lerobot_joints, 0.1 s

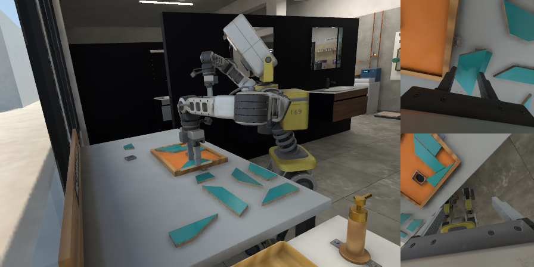R joints 139 47 -100 119 -49 97 -108, 300 -160 244, 0 0 -100, 0 -100 0, 110. L joints 113 68 -109 123 99 -88 -95, 358 274 70, 0 1 -100, -53 85 1, 49. Torso joints 368. Base. Camera 245 1093 386, 10 -96 -25, -99 -8 -8
{"right_j1.pos": 138.8, "right_j2.pos": 46.6, "right_j3.pos": -100.0, "right_j4.pos": 118.8, "right_j5.pos": -48.6, "right_j6.pos": 97.1, "right_j7.pos": -108.2, "right_grip.pos": 100, "left_j1.pos": 113.4, "left_j2.pos": 68.1, "left_j3.pos": -108.9, "left_j4.pos": 123.0, "left_j5.pos": 98.6, "left_j6.pos": -88.3, "left_j7.pos": -94.7, "left_grip.pos": 45, "t1.pos": 368.3, "forward.pos": 0.0, "left.pos": 0.0, "turn_left.pos": 0.0}

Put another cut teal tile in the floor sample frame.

{"right_j1.pos": 138.8, "right_j2.pos": 46.6, "right_j3.pos": -100.0, "right_j4.pos": 118.8, "right_j5.pos": -48.6, "right_j6.pos": 97.1, "right_j7.pos": -108.2, "right_grip.pos": 100, "left_j1.pos": 113.0, "left_j2.pos": 55.0, "left_j3.pos": -109.0, "left_j4.pos": 122.5, "left_j5.pos": 101.2, "left_j6.pos": -83.4, "left_j7.pos": -83.4, "left_grip.pos": 37, "t1.pos": 368.1, "forward.pos": -0.1, "left.pos": -0.1, "turn_left.pos": 0.0}
